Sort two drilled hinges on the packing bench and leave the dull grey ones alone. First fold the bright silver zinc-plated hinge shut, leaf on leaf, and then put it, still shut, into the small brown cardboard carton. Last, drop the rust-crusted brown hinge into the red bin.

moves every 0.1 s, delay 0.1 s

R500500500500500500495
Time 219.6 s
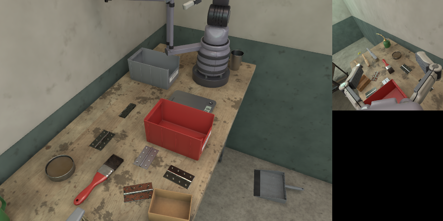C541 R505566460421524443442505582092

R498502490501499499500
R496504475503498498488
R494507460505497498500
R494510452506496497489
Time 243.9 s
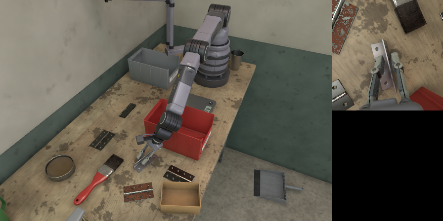C541 R479679390454588487430473566014

R504488502487500486500
R499494497487500487500
R497499493490500490500
R500503494
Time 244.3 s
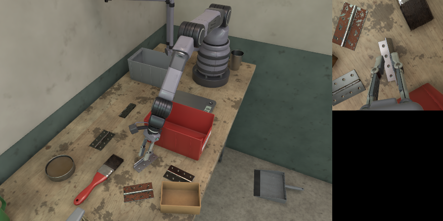C541 R480675389471591471428498569014

R504506495
R505507495
R505507495
R506508496
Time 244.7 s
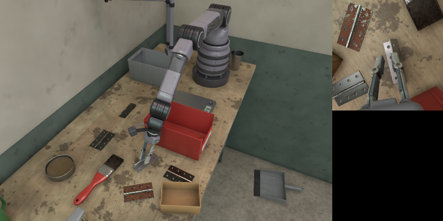C541 R481678387472591471427500569014

R505508496
R504510497500500499500
R503511497
R502510498
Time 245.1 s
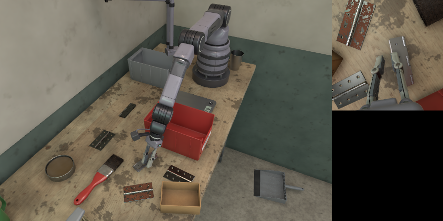C541 R483681386472592471427500569014

R501508499
hold
R499499501
R497494503
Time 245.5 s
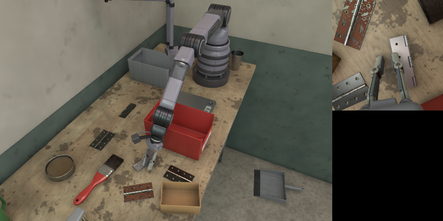C541 R483683386472591471427500569014

R492491504501500500519
R487493503502500498500
R485499502503500497531
R486504502504500496500
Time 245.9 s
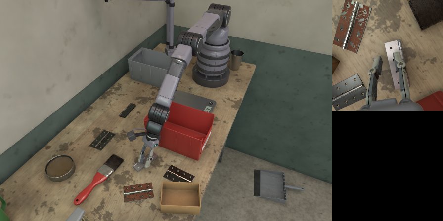C541 R479681387474593473427500569030

R490503501503500497500
R495502501
R499500500
hold
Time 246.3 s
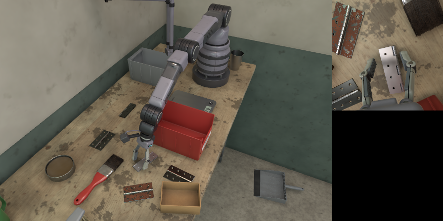C541 R476682387477594476427500569046

hold
R500505500500501500500
R501510500500502500496
R501510500
R501506500
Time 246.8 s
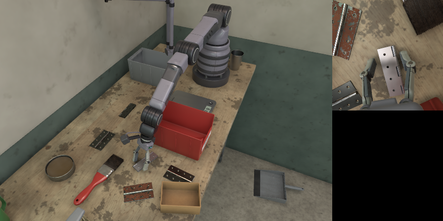C541 R477684387477594476429500570043

R500503500
hold
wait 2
R500501500500500500488
hold
